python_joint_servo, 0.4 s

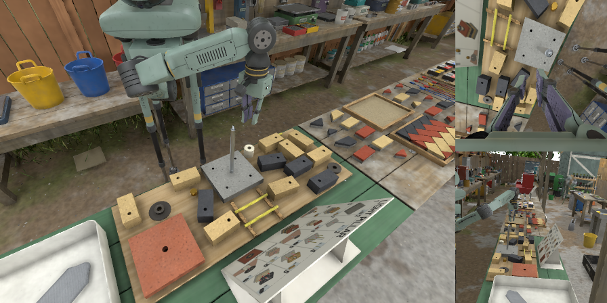R joints 6 121 -74 83 -60 108 132, 587 334 308, 0 -1 -100, -72 -69 0, 19. Torso joints 618. Base. Camera 1146 185 715, -70 9 -70, 12 99 1
arm.servo_j([0.112, 2.109, -1.288, 1.448, -1.044, 1.882, 2.304])
arm.gripper.move(0.019)
torso.move(0.618)
base.move(0.000, 0.000, 0.000)

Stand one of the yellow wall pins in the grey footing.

arm.servo_j([-0.003, 1.970, -1.275, 1.391, -1.214, 1.912, 1.548])
